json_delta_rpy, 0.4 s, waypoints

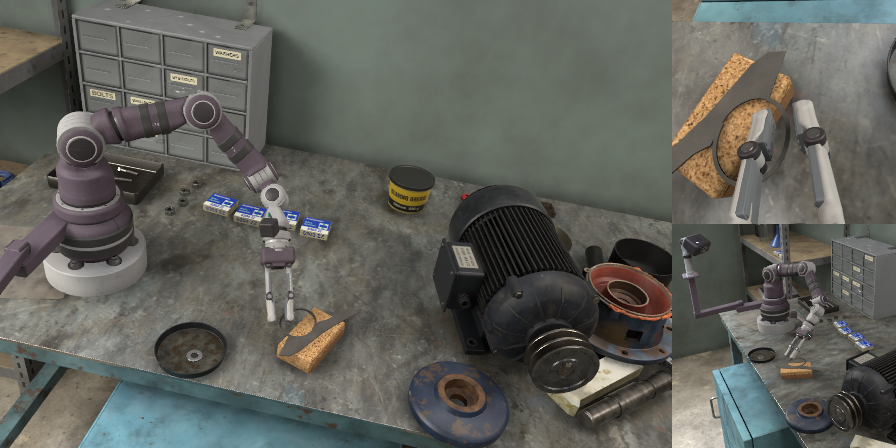R 353 -72 54, 28 -72 -64, -93 -36 0, 15. Camera 483 -769 711, -7 83 -56, 98 17 12

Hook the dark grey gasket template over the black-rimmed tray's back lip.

{"arm": {"position": {"x": 0.0, "y": 0.1, "z": -10.2}}}
